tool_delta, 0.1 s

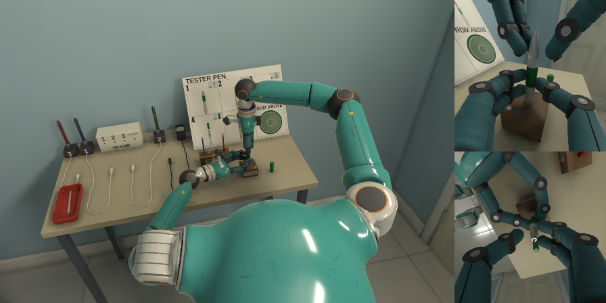R 33 738 941, 1 100 1, 7 -1 100, 17, tips 0 -17 146, 12 17 147, -12 17 146. L 27 791 946, 87 5 50, 50 0 -87, 8, tips 0 14 145, 12 -11 147, -12 -12 146. Base. Camera 863, -4 62 78, 100 6 0

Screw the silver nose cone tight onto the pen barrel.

R498500500500500447501t500500500i500500500m500500500 L500500500500500500492t500486494i500513494m500512495 B500500500
